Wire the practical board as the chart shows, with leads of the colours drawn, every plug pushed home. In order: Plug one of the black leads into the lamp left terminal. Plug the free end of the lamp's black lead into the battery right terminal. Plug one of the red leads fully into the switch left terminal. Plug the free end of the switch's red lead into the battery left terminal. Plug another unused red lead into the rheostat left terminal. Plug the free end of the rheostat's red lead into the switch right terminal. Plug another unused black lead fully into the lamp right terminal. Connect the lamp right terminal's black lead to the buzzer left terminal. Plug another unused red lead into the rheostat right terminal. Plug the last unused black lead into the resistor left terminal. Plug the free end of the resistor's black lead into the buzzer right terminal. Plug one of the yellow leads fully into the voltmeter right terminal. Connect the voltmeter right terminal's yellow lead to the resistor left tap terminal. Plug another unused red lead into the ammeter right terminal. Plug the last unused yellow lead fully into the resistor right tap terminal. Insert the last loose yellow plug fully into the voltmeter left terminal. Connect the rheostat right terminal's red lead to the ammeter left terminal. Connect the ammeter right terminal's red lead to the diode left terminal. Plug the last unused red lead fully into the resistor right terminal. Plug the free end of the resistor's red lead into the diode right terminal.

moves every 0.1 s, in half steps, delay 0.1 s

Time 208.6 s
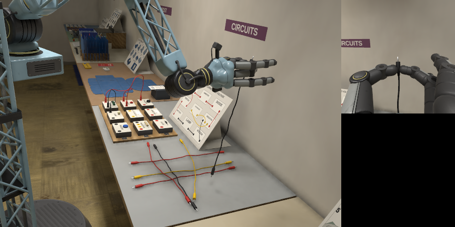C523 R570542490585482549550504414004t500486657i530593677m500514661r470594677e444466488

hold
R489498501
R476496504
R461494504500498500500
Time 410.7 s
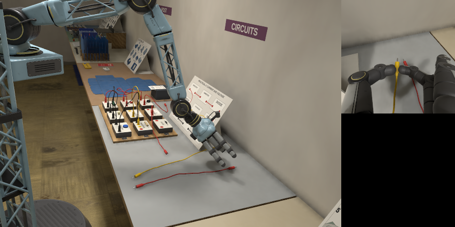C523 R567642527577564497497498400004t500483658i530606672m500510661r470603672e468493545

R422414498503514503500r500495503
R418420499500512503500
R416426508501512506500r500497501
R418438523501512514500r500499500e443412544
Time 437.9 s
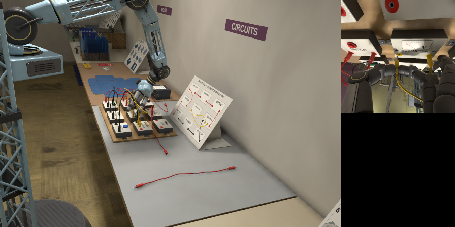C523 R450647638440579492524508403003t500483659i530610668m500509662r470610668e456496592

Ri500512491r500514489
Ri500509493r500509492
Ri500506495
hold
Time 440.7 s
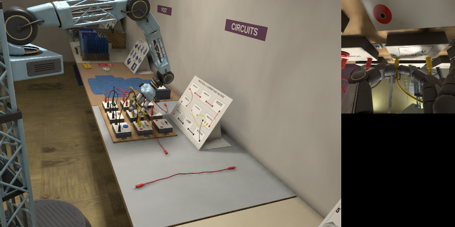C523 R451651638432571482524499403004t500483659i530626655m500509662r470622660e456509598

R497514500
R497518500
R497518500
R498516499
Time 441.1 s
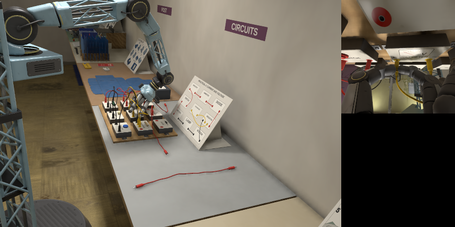C523 R451653638432571482524499403004t500483659i530626655m500509662r470622660e456510598

R498514499
hold
hold
hold
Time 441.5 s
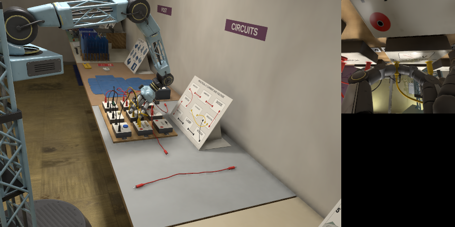C523 R451654638432571483524499403003t500483659i530626655m500509662r470622660e456511598

hold
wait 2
Rt500505499i500498502m500490493r500503497
Rt500502499m500506498
Rt500499498m500510497
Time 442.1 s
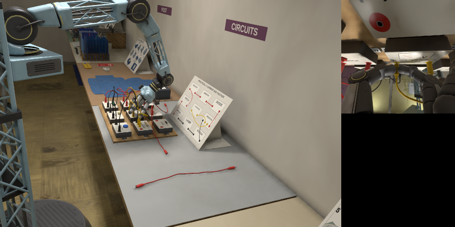C523 R451654638432571482524499403003t500482659i530626656m500509662r470621660e456511598

Rm500511498r500503497
Rm500506500
Rt500499499m500501501r500504496
Rt500499500m500498501r500505495
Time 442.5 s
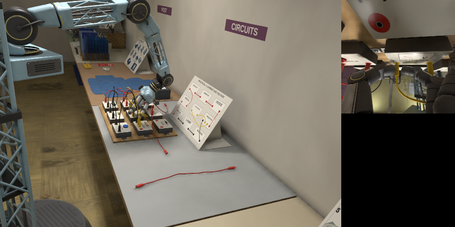C523 R450655638432571482524499403014t500482657i530624657m500519659r470620661e456511598

Rr500506494
Rr500506493
Rt500500501r500504496
Rr500503497
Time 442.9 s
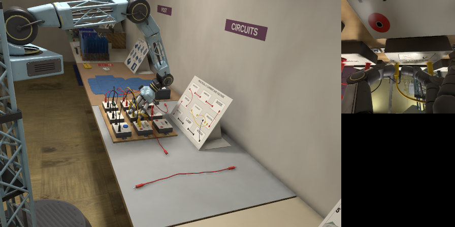C523 R451655638432571482524499403013t500481658i530624657m500517660r470620661e456511598

hold
Rr500503497
R496488499r500504496e501488493
R493472499e499474492
R490466500e496466492
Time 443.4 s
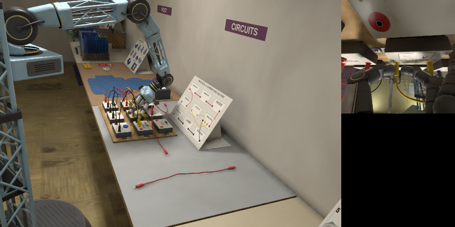C523 R450653638432571482524499403013t500481658i530624657m500517660r470619662e456509597

R490472497r500504496
R494486498r500503497
R497494497r500503497
Rr500505496
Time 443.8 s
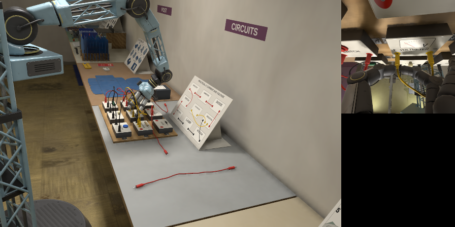C523 R448648637432571483524499403013t500481658i530624657m500517660r470617664e456505597

Rr500507494
Rr500508493
Rt500501500m500499500r500508493
Rt500505500m500495500r500505495
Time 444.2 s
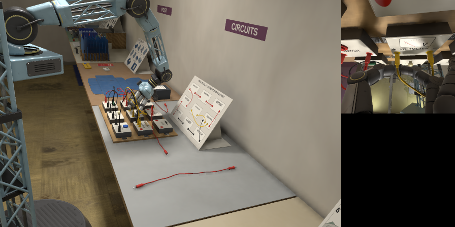C523 R448648637432571482524499403013t500481658i530624657m500517660r470621661e456505597

Rr500503497
Rt500505500m500495500
Rt500499500m500495500
Rm500495500
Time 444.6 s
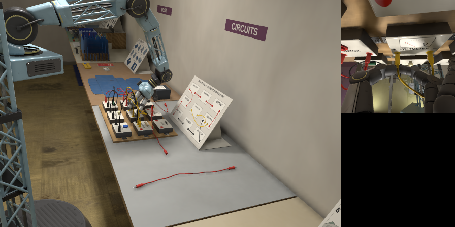C523 R448648637432571482524499403003t500485658i530624657m500512660r470621660e456505597

Rm500495500
Rm500495500
Rm500494500
Rt500503499m500496498r500503497
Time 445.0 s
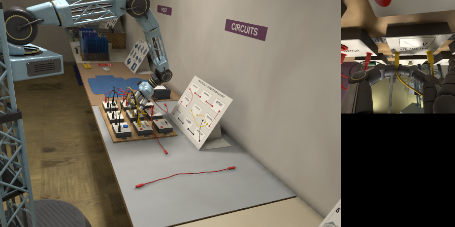C523 R448648637432571482524499403002t500483658i530624657m500507661r470621660e456505597

Rt500509496i500495505m500489493r500500499
Rt500514492i500493506m500482487r500497503
Rt500513493i500493506m500483488r500495504
Ri500492506m500482488r500496503
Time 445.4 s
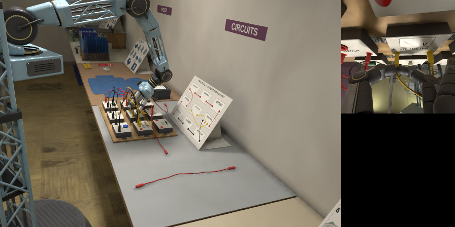C523 R448648637432571482524499403000t500484658i530620661m500506660r470617663e456505597

R502502501t500513493i500492506r500496503
R502506504i500492506m500481487r500495503
R502512507t500514492i500492505m500480486r500495503
R501520506m500479486r500495503
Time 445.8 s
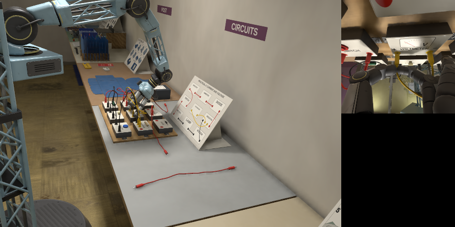C523 R448648638432571482524499403000t500485658i530611668m500506660r470611668e456506597

R500526503i500496502r500494504
R500528500i500495503m500478485r500493504
R501530498t500514493i500494503m500477485
R501530498
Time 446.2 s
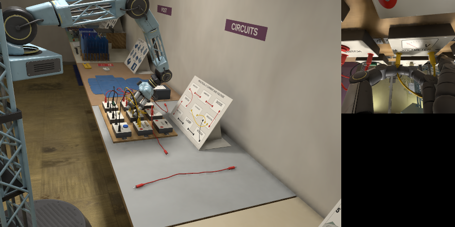C523 R448649638432571483524500403000t500486656i530604672m500507658r470604672e456506597

Ri500495502m500476485r500495502
Rt500514493i500495502m500475485r500495502
Rr500494503
hold
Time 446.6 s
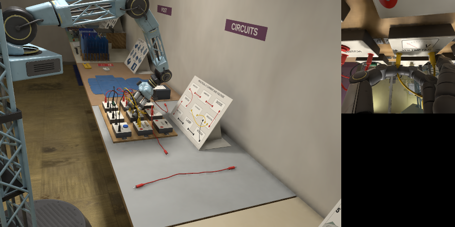C523 R448649638432572483524500403000t500487655i530599674m500507658r470599674e456506597

Ri500496502
R503520500t500511495i500502499m500481489r500505498
R503508500t500502499i500515491m500496497r500517490
R501506498t500496502i500514492m500508501r500523485
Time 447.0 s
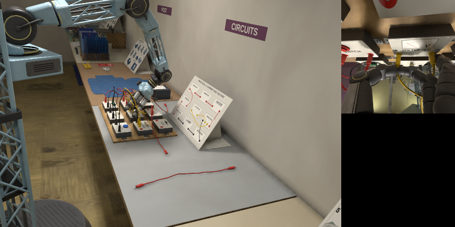C523 R448649638432572483524500403000t500486656i530600673m500507658r470599674e456505597

Rt500494502i500520487m500510502r500521485
Rt500494503i500515489m500510502
Rt500494504m500506502r500508494
R500506500t500494504m500501501
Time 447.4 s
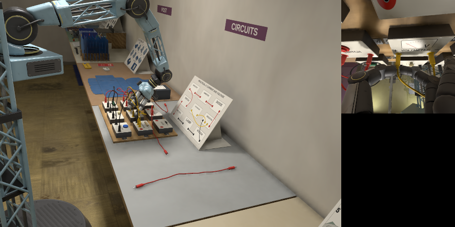C523 R448649638432571483524499403010t500484655i530623659m500517660r470622659e456505597

Rt500494504m500499500r500503498
R504510501
R509506502t500500501r500499500
R504498501t500502499
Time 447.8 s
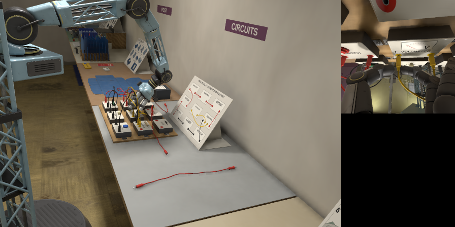C523 R449650638432571482524499403015t500479659i530624658m500517660r470625657e456507598

R496486499r500502498
R493486499r500503497
R496494499r500503497
Rr500505496
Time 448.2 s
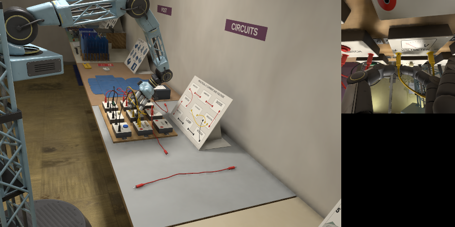C523 R448648638432571482524499403014t500480658i530624658m500517660r470621660e455505598

Rr500503497
hold
Rt500501500m500498500r500503497
Rt500505500m500495500
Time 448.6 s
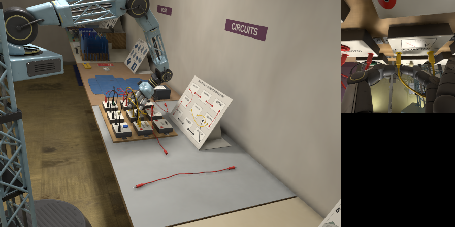C523 R448648638432571482524499403013t500481658i530624658m500517660r470620661e455505598

Rm500495500
Rt500505500m500495500
Rt500504500m500495500
Rt500504500m500495500
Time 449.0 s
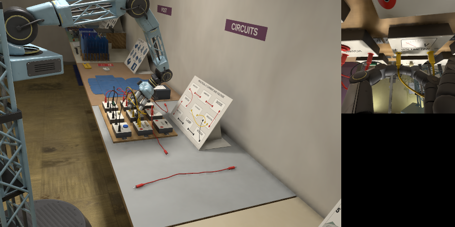C523 R448648638432571482524499403003t500485658i530624658m500512660r470620661e455505598

Rt500501499m500496498
Rt500503497i500499501m500494496r500502498
Ri500498502m500493496r500501499
R500506500t500504498i500497502
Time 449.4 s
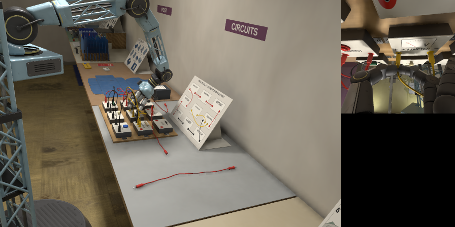C523 R448648638432571482524499403001t500486658i530623658m500510660r470620661e455505598

R501512498i500497503m500493497r500501499
R500518497i500497503m500492496r500499500
R498524499t500505498i500494505r500499501
R497526497i500496503m500491495
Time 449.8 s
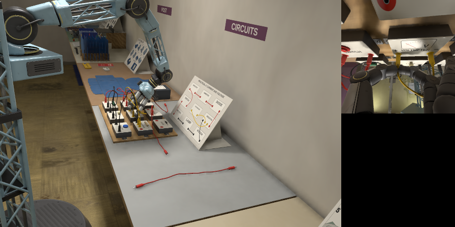C523 R449650638432571483524499403001t500486657i530620661m500510660r470616665e456507598

R498522499t500506498m500489495
Rr500501499
R500522497t500506498m500488494
Rt500507498m500487494
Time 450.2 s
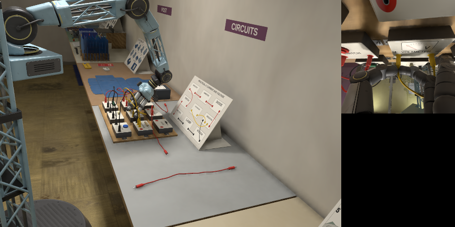C523 R448650638432571483524499403001t500487656i530612667m500511659r470616664e455507598

Ri500504497m500486494r500498501
Rm500485493r500497502
Rt500508497i500503498r500496503
Rm500484492r500495503
